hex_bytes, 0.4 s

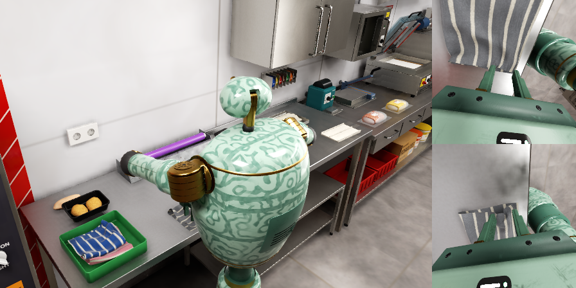R 151 1045 1469, -1 100 1, 75 2 -67, 35. L -88 1050 1246, 0 100 1, 68 1 -73, 37. Base. Camera 1105, 1 48 88, 100 -3 0

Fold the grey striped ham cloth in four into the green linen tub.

7757956B37F17EE687A6A7678106D1800800800A31800800800
